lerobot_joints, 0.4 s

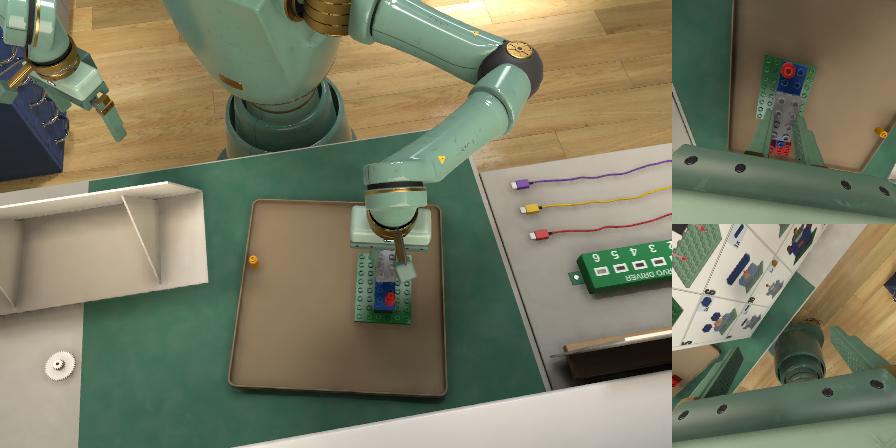R joints 133 13 -100 94 -95 103 -134, 474 -6 218, 0 0 -100, 0 -100 0, 110. L joints 116 93 -93 107 132 -120 83, 411 510 125, 1 0 -100, 46 -89 0, 24. Torso joints 198. Base. Camera 790 671 978, -40 -27 -88, -52 86 -2
{"right_j1.pos": 133.0, "right_j2.pos": 12.6, "right_j3.pos": -99.6, "right_j4.pos": 93.9, "right_j5.pos": -95.0, "right_j6.pos": 103.2, "right_j7.pos": -134.4, "right_grip.pos": 100, "left_j1.pos": 115.7, "left_j2.pos": 92.8, "left_j3.pos": -93.0, "left_j4.pos": 107.4, "left_j5.pos": 132.4, "left_j6.pos": -119.9, "left_j7.pos": 82.9, "left_grip.pos": 22, "t1.pos": 198.2, "forward.pos": 0.0, "left.pos": 0.0, "turn_left.pos": 0.0}

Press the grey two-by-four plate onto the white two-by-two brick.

{"right_j1.pos": 133.2, "right_j2.pos": 12.6, "right_j3.pos": -99.6, "right_j4.pos": 93.9, "right_j5.pos": -95.0, "right_j6.pos": 103.3, "right_j7.pos": -134.4, "right_grip.pos": 100, "left_j1.pos": 115.6, "left_j2.pos": 92.8, "left_j3.pos": -92.5, "left_j4.pos": 107.7, "left_j5.pos": 133.0, "left_j6.pos": -120.8, "left_j7.pos": 83.6, "left_grip.pos": 0, "t1.pos": 197.8, "forward.pos": -0.1, "left.pos": 0.0, "turn_left.pos": 0.0}
